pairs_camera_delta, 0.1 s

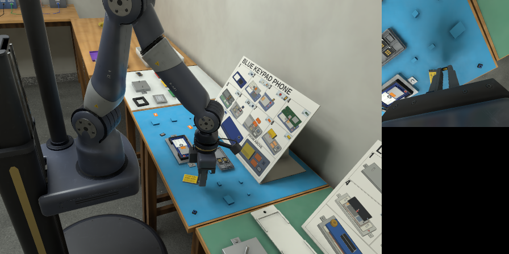R 34 159 897, -6 84 55, 9 55 -83, 15. Base. Camera 1460, 7 -83 -55

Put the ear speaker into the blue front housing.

position x=-10 y=-37 z=+26 rotation rx=-1.3 ry=+17.1 rz=+11.2 grip=-1 | base forward=+0 left=+0 turn_left=+0.0
